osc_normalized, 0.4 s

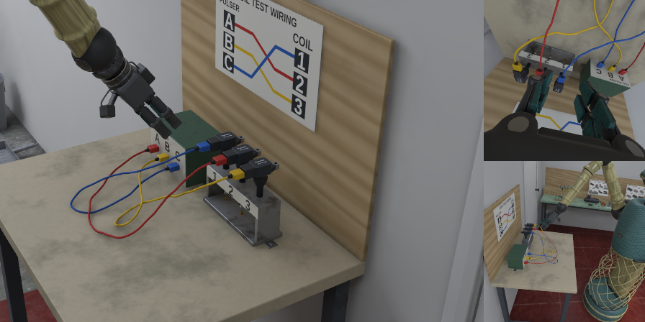R 794 -306 263, 56 -21 -80, 36 93 0, 50. Camera -254 -1247 961, 71 50 -49, 58 -81 2

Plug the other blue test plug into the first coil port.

[-0.171, 0.064, 0.080, 0.011, 0.018, -0.006, 0.10]
